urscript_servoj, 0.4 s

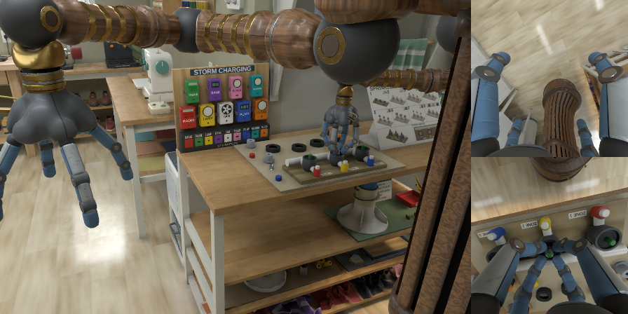R joints 86 67 -106 127 62 -92 30, 474 -388 97, 0 0 -100, 97 24 0, 24, tips 0 -22 178, 22 0 179, 0 22 178, -23 0 178. L joints -5 88 84 123 -92 -96 61, 376 624 327, -1 0 -100, 100 -1 -1, 195, tips 0 110 179, 110 0 179, 0 -110 179, -110 0 179. Torso joints 376. Camera -231 768 639, 68 -60 -41, -66 -75 0
servoj([1.5076, 1.1621, -1.8462, 2.2153, 1.0826, -1.6123, 0.5179]) # right
rq_move(223) # right
set_thumb([0.000, -0.022, 0.178]) # right
set_index([0.022, 0.000, 0.179]) # right
set_middle([0.000, 0.022, 0.178]) # right
set_ring([-0.023, 0.000, 0.178]) # right
servoj([-0.0862, 1.5408, 1.4611, 2.1474, -1.6073, -1.6786, 1.0671]) # left
rq_move(0) # left
set_thumb([0.000, 0.110, 0.179]) # left
set_index([0.110, 0.000, 0.179]) # left
set_middle([0.000, -0.110, 0.179]) # left
set_ring([-0.110, 0.000, 0.179]) # left
set_torso([0.376])

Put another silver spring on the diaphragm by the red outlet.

servoj([1.4995, 1.1694, -1.8233, 2.2286, 1.1022, -1.6298, 0.5297]) # right
rq_move(220) # right
set_thumb([0.000, -0.024, 0.179]) # right
set_index([0.023, 0.000, 0.179]) # right
set_middle([0.000, 0.023, 0.179]) # right
set_ring([-0.023, 0.000, 0.179]) # right
